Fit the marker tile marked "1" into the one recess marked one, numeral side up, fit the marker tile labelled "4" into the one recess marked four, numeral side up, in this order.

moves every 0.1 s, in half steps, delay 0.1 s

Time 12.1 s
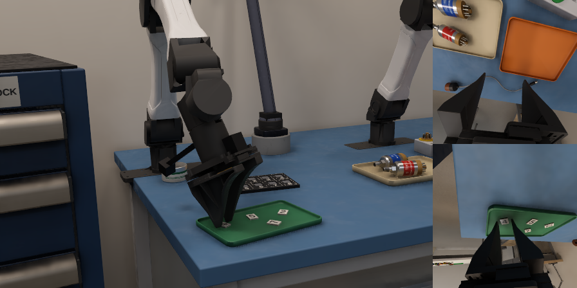C512 R501575444537590477554499584026 L635550509498600501594501534075

R497518500504500501486
hold
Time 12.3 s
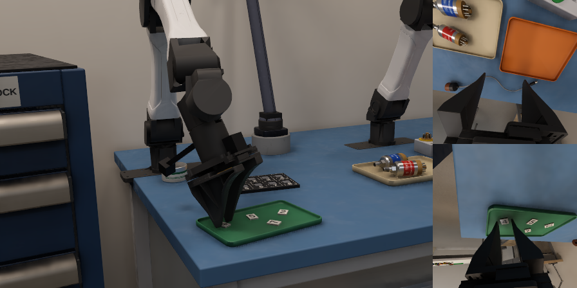C512 R501575444537590477554499584022 L635550509498600501594501534075

hold
hold
R498518503504500501497
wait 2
R498492513505504504500
R501468526505510504500
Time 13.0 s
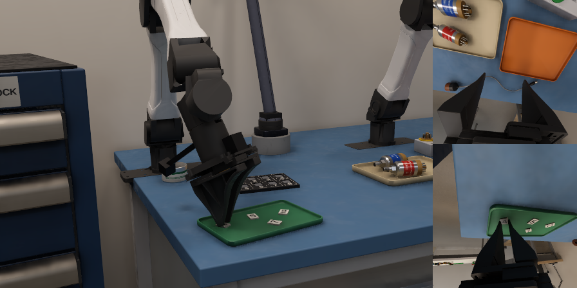C512 R501575444537590477554499584014 L635550509498600501594501534075

R516450549502524501500
R531438575497536500500
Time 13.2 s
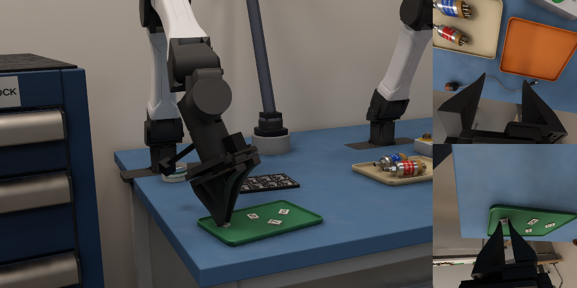C512 R501575445537590477555499583014 L635550509498600501594501534075

R551440602494548498500
R558458623495558496500
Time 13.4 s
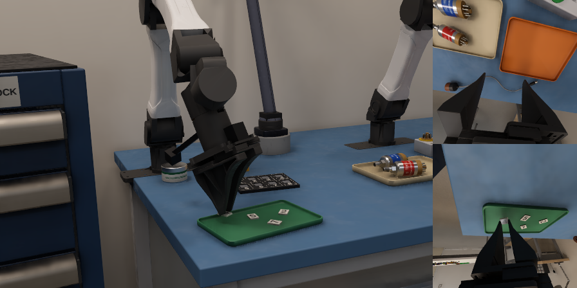C512 R503570450535590474560499580014 L635550509498600501594501534075

R553482626498566496500
R546502626500574497500
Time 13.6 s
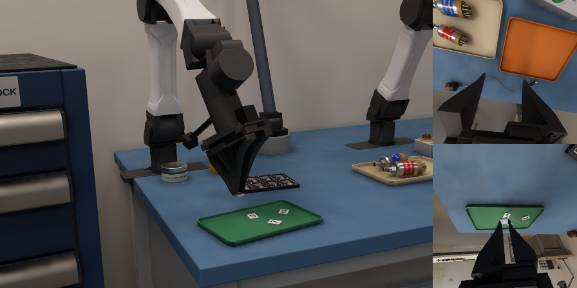C512 R508566460534589470567500574014 L635550509498600501594501534075

R538508627500576500500
R536508626500578500500
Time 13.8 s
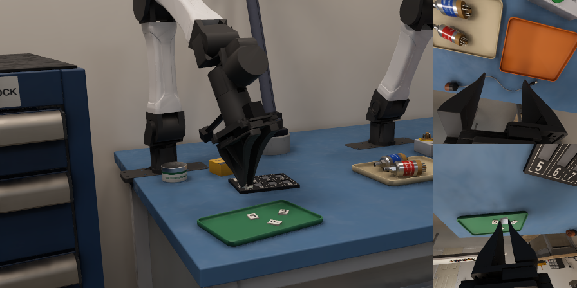C512 R512567471529590467576499565014 L635550509498600501594501534075

R539506626497578500500
R540506624496576499500
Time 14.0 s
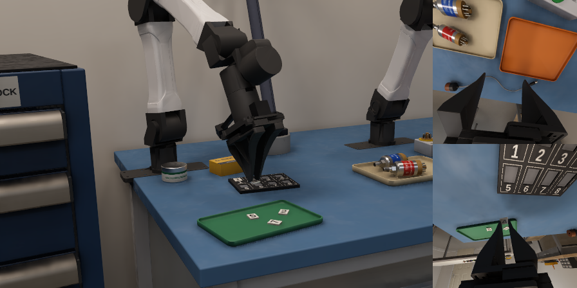C512 R517567483524590463585499552014 L635550509498600501594501534075

R547508622497568498500
R548514613497560498500
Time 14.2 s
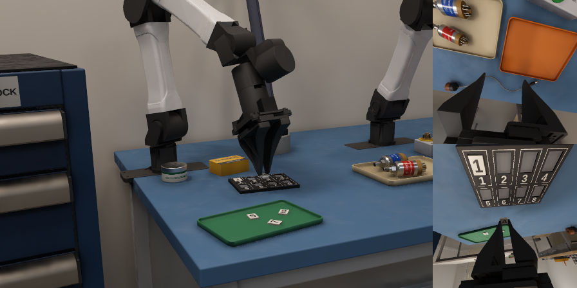C512 R521567490521590461590498544014 L635550509498600501594501534075

R535522601497546500500
R519534589498534506500
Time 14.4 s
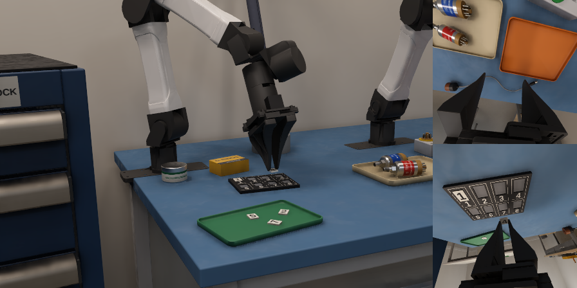C512 R526568499519589459593497536014 L635550509498600501594501534075

R510538567500522507500
R504534548498514506500
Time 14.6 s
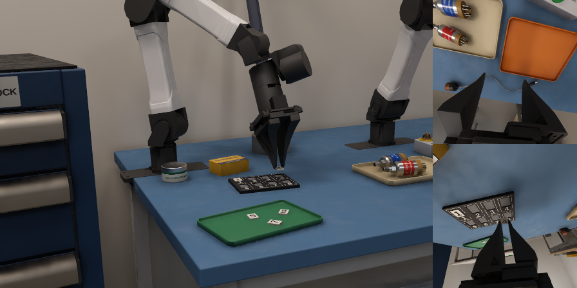C512 R529570507516589458595497531014 L635550509498600501594501534075

R503520527499508504500
R500508513499504502500
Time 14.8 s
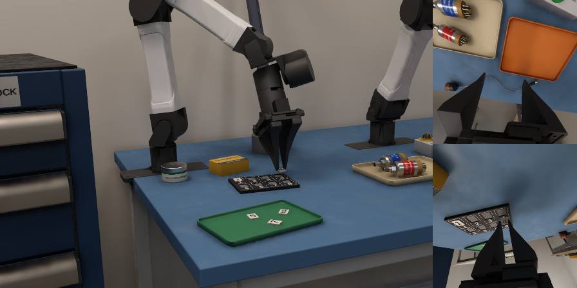C512 R530571510515589458596498529014 L635550509498600501594501534075

R498502503
hold
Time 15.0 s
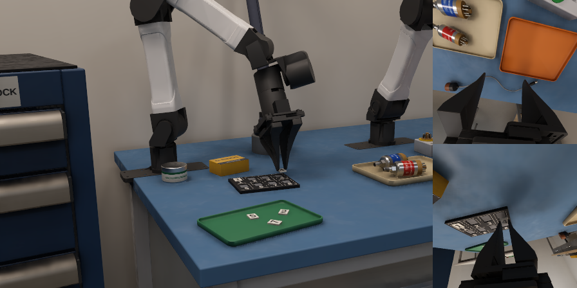C512 R531572511515589458596497528014 L635550509498600501594501534075

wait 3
R488504503501500506500
R482506504503500510500
R485510504
R489514502
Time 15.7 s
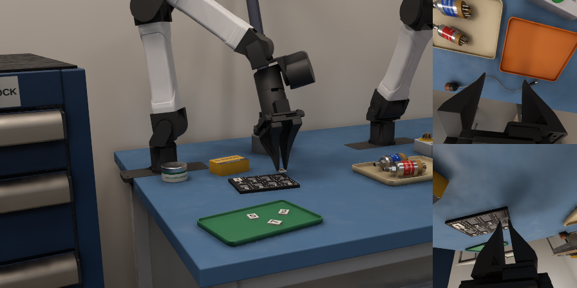C512 R530572511515590458596498528014 L635550509498600501594501534075

R493516502
R493518502502500507500
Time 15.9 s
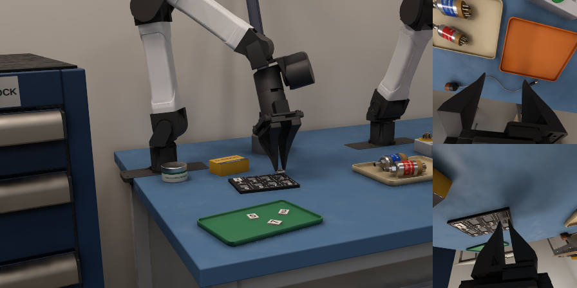C512 R530572511513590458596499528014 L635550509498600501594501534075

hold
hold
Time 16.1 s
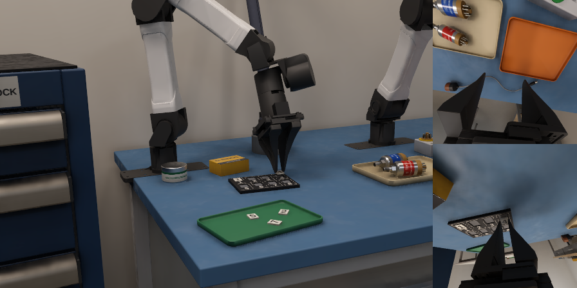C512 R529573511512590459596500528014 L635550509498600501594501534075

R499506502
R500502500500500500500
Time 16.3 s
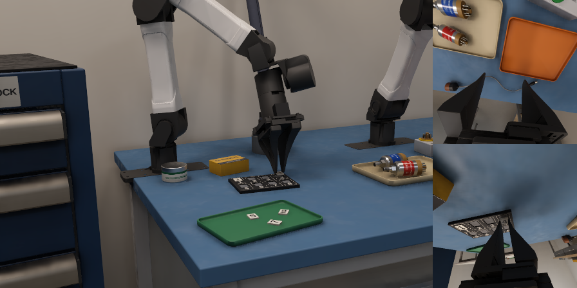C512 R529573511512590459596500528014 L635550509498600501594501534075

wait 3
R505502504501500498500
R508504503502500497500
R502508501503500500500
R496512499502500504500
hold
R494512501
R497506500500500503500
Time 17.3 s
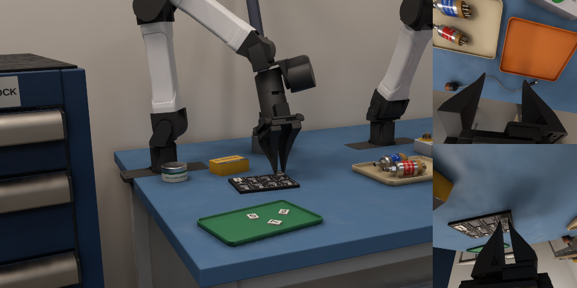C512 R529574511511590459596501528014 L635550509498600501594501534075

R500500500500500500500
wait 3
R497506500500500503500
R496510499502500504500
R496512499
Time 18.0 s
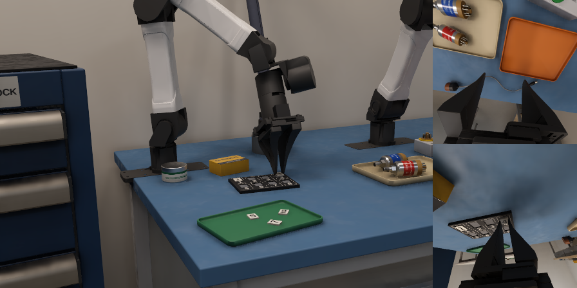C512 R529574511511591459596501528014 L635550509498600501594501534075

hold
R497506500500500503500
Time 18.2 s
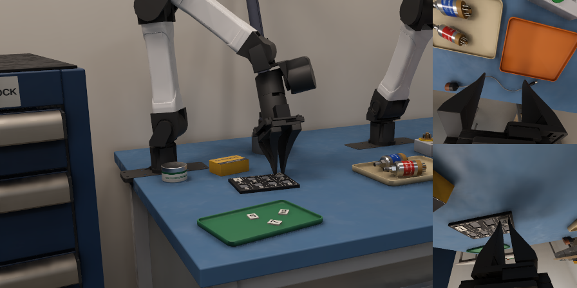C512 R529574511511591459596501528014 L635550509498600501594501534075

R500500500500500500506
hold
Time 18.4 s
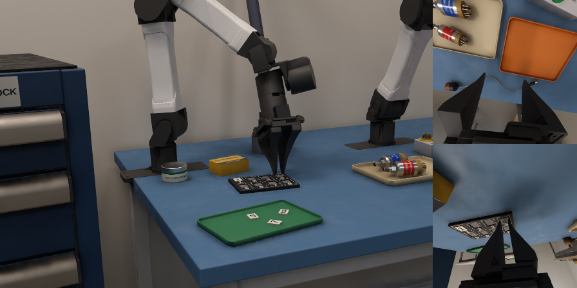C512 R529574511511591459596501528016 L635550509498600501594501534075

R498498499500500500500
hold
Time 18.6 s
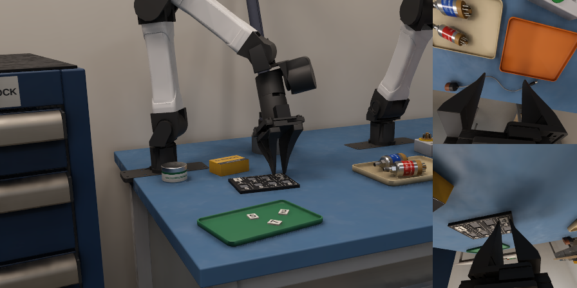C512 R529574511511591459596501528020 L635550509498600501594501534075

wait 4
R490474503502500504500
R481444506502500507500
R481402509
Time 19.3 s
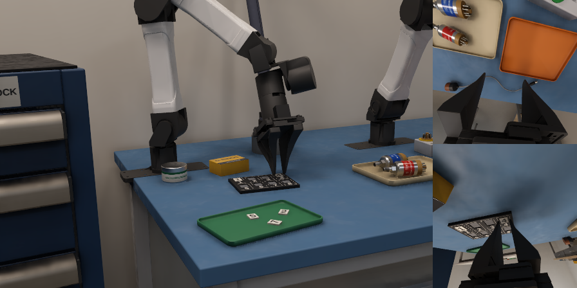C512 R529574511511591459596501528020 L635550509498600501594501534075

R490366507500500503540
R500366503500500497540
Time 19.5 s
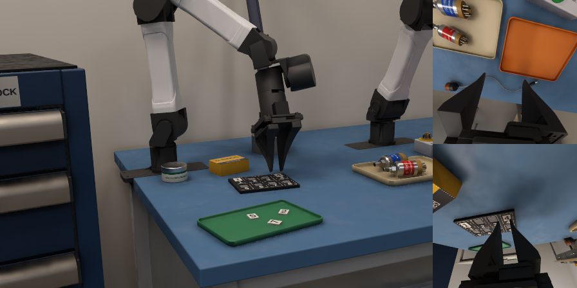C512 R528570512508591460596504528020 L635550509498600501594501534075

R500392503500500497540
R492442504500502503525
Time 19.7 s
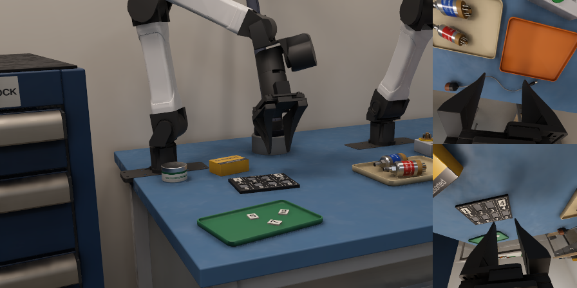C512 R531557511513590458596499528059 L635550509498600501594501534075

R485482504
hold
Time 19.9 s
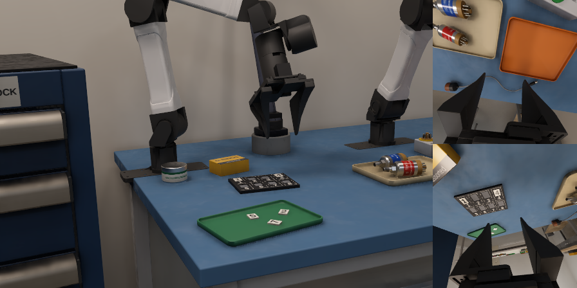C512 R531553511514590458596499528060 L635550509498600501594501534075

R493500502
hold
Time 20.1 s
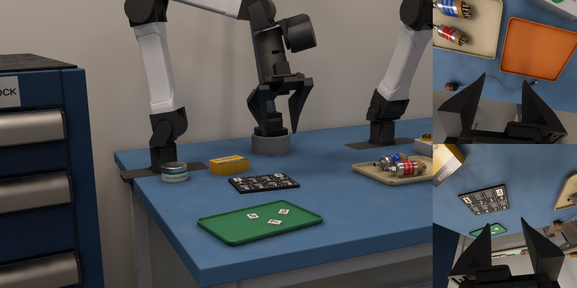C512 R529553511512590459596500528073 L635550509498600501594501534075

hold
hold
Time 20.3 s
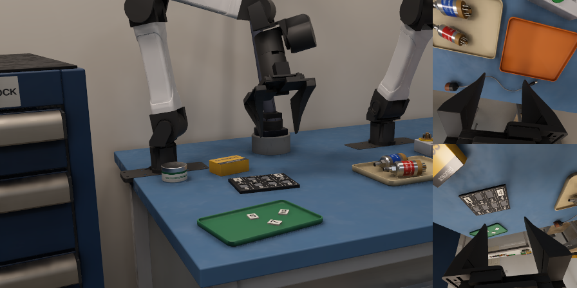C512 R529553511511590459596501528075 L635550509498600501594501534075

hold
hold
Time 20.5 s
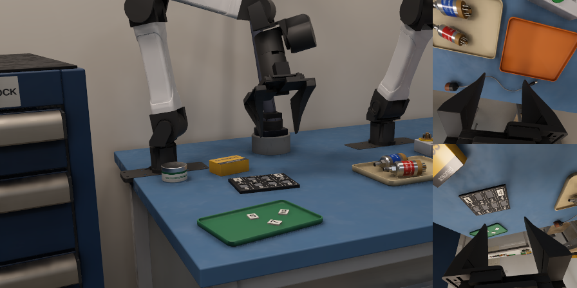C512 R529553511511590459596501528075 L635550509498600501594501534075

hold
hold
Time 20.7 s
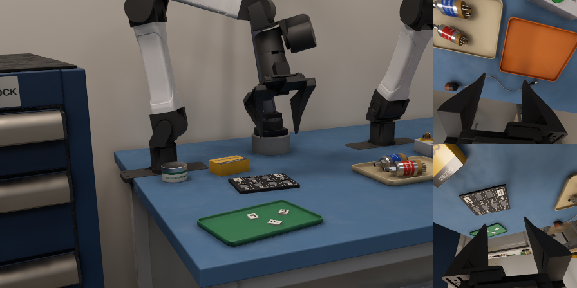C512 R529553511511590459596501528075 L635550509498600501594501534075

hold
hold
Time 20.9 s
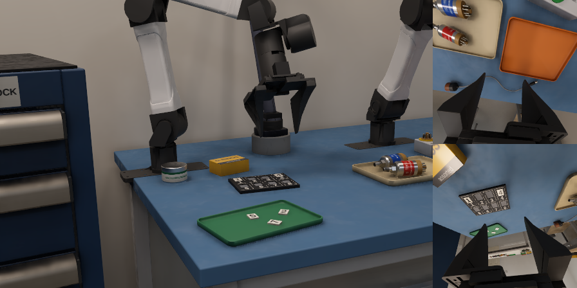C512 R529553511511590459596501528075 L635550509498600501594501534075

done
